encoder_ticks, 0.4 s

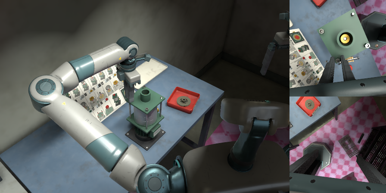R joints 147 55 -114 108 -53 104 -130, 455 -345 418, 1 0 -100, 0 -100 0, 128. L joints 121 48 -105 110 -68 91 -9, 539 265 266, 0 0 -100, -93 -37 0, 21. Torso joints 618. Base. Camera -313 318 1088, 71 -10 -69, -14 -99 0
3725,2677,753,3272,1441,3235,571,128,3424,2598,853,3301,1270,3086,1945,21,618,0,0,2048

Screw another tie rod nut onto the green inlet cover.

3725,2677,753,3271,1441,3235,571,128,3486,2585,766,3304,1295,3036,2669,21,618,0,0,2048
